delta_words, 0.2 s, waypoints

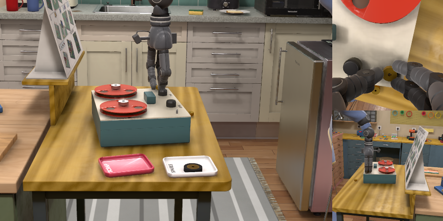R -10 410 1636, 1 100 0, -29 0 96, 12, tips 0 -18 176, 15 16 178, -15 16 178. Base. Camera 512, 1 29 96, 100 -2 0

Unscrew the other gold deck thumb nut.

R right 2 ccw 26 close 12t500508497i500492497m500494498 B500500500
